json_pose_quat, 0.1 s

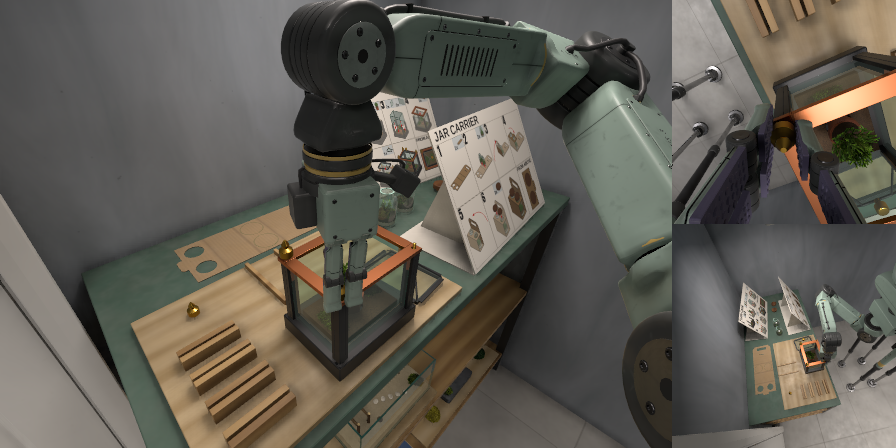R 534 113 177, 0 0 -100, 93 -36 0, 17. Base. Camera 312 295 444, 66 -53 -53, -63 -77 -1
{"arm": {"position": [0.534, 0.113, 0.177], "rotation": [0.002, 0.824, 0.566, 0.002], "gripper": 0.017}, "base": [0.000, 0.000, 0.000]}

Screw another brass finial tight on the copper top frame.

{"arm": {"position": [0.533, 0.112, 0.174], "rotation": [0.002, 0.944, 0.330, 0.001], "gripper": 0.000}}
